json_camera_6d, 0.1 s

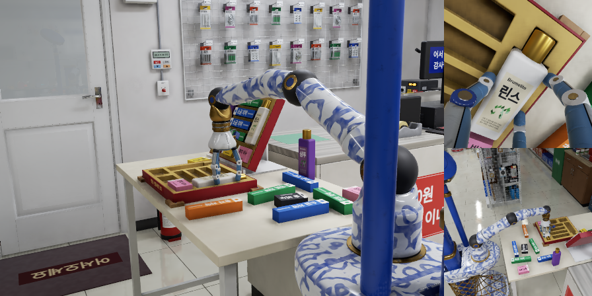R 6 89 1424, 5 98 21, 45 17 -88, 71, tips 0 -43 155, 38 25 155, -35 23 154. Base. Camera 436, -3 -98 -20
{"arm": {"position": [0.006, 0.089, 1.424], "rotation": [0.890, -0.140, 0.434, 0.453, 0.169, -0.875], "gripper": 0.071, "thumb": [0.000, -0.043, 0.155], "index": [0.038, 0.025, 0.155], "middle": [-0.035, 0.023, 0.154]}, "base": [0.000, 0.000, 0.000]}

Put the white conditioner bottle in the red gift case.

{"arm": {"position": [0.005, 0.087, 1.424], "rotation": [0.890, -0.139, 0.434, 0.453, 0.170, -0.875], "gripper": 0.073, "thumb": [0.000, -0.044, 0.155], "index": [0.038, 0.024, 0.154], "middle": [-0.037, 0.024, 0.153]}, "base": [0.000, 0.000, 0.000]}
